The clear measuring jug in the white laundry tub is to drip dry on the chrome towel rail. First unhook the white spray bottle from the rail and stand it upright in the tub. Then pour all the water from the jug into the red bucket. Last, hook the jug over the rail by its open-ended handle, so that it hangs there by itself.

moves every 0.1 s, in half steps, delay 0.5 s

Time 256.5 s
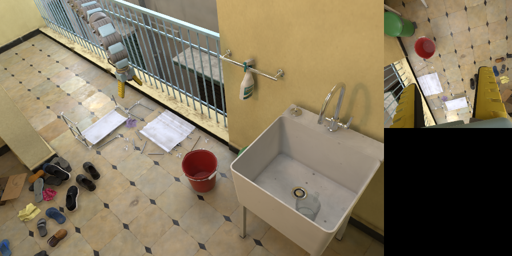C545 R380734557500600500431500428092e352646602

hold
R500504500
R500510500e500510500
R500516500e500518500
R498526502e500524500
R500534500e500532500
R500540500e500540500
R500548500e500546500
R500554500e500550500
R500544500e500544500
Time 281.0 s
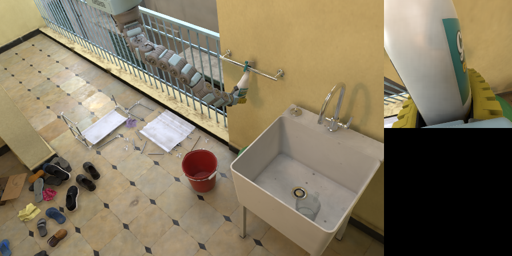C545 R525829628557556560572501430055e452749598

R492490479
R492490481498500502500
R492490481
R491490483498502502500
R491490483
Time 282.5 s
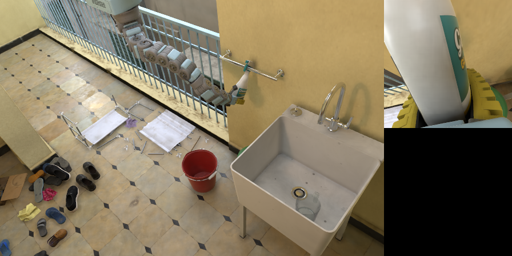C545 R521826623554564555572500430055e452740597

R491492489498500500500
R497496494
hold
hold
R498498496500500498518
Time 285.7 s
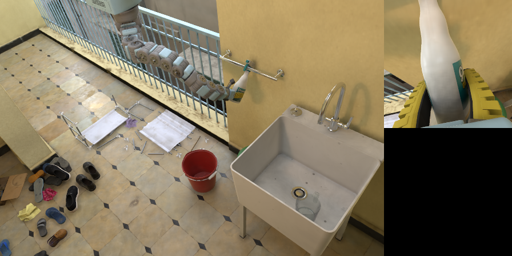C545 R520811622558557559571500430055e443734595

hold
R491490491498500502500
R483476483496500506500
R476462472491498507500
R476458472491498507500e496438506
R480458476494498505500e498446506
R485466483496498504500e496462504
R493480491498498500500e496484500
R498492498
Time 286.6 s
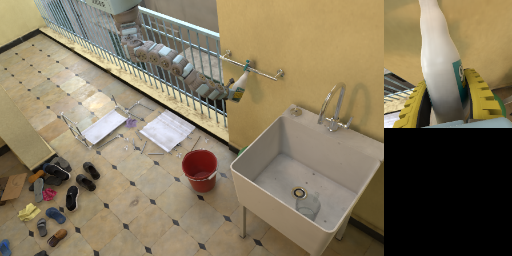C545 R518808620556561557571501430055e443727596

hold
hold
hold
hold
Re498498498
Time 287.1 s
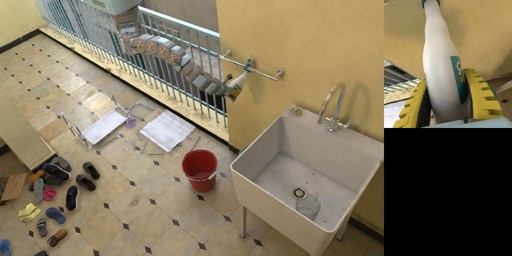C545 R514801616552566554571501430055e442718598

Re500496496
Re500496494
Re498496494
Re500496496
Re500496494
Re500494494
Re502494494
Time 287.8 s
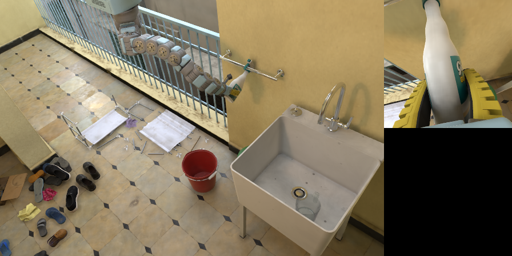C545 R514801615552566554571501430055e443717597

Re501494492
Re501494492
R502498500e500494494
Re502494494
Re500492496
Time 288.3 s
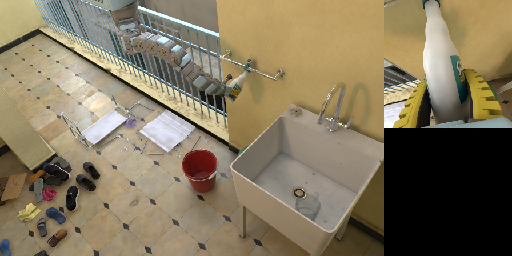C545 R514801615552566554571501430055e443716595

Re500494496
Re502492496
Re502494498
Re500496500
Re500496500
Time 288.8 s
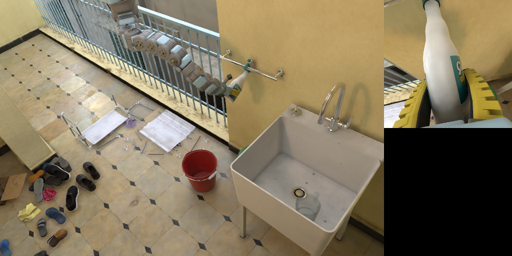C545 R514801615553565554572501430055e444715593

Re502494502
Re500496504
Re498496506
Re500496506
Re498498506
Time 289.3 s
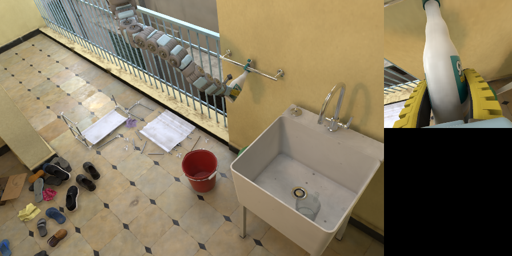C545 R514801615553565554572500430055e445715592

Re499498508
Re499498510
Re497500514
Re497502516
Re497502516
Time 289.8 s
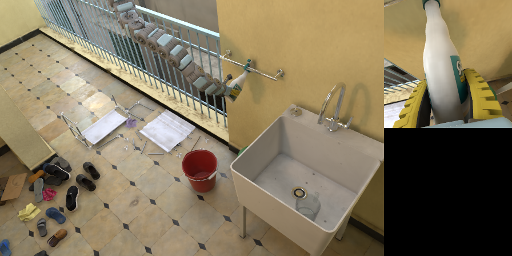C545 R514801616553565555572501430055e444716594

R502496500e497502516
Re497502514
R502496498e497502512
Re497502512
Re497510514
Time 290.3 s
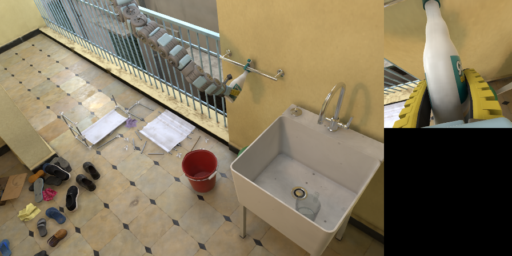C545 R514801615552565555572500430055e443718598

hold
hold
hold
hold
R502484496496500504500
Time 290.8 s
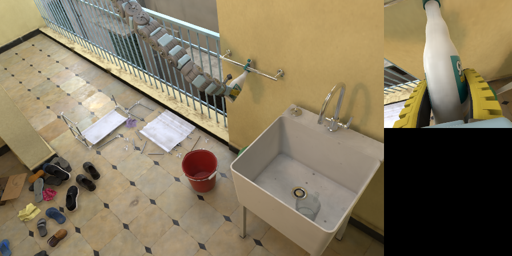C545 R514801615552565554572501430055e442721602

R498474494491500509500
R493458487487498513500e523404470
R487448487485498517500e520396480
R487442485480498520500e523394494
R493440487480498520500e527398508
